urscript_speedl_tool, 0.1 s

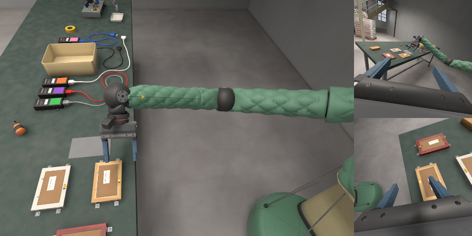R -146 628 321, 7 73 -68, -100 0 -10, 80. L 296 471 -121, -71 7 70, 70 -2 71, 110. Camera 1604, 5 78 62, 100 -7 0

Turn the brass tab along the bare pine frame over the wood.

halt
